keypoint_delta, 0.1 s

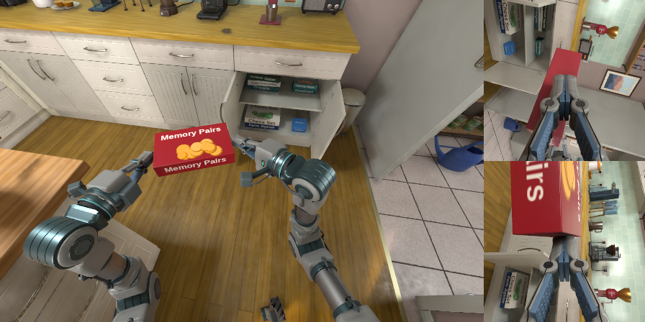R -12 367 338, -71 20 67, -5 -97 24, 0. L -232 363 280, 24 22 95, -7 -97 24, 0. Base. Head -15 53. Camera 937, 0 80 60, 100 0 0

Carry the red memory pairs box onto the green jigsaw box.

R491499497496502497496493499 L503500501504494499505503497 B510497493 E500500
